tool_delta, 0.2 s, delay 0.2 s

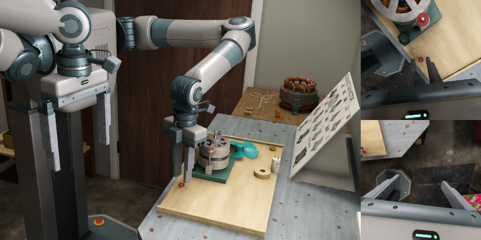R -191 372 701, 0 100 0, -54 0 -84, 128. L 28 582 965, 0 100 0, 69 0 -72, 31. Base. Camera 635, 1 39 92, 100 -4 0

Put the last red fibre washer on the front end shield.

R500500500 L500500507500500500500 B500500500
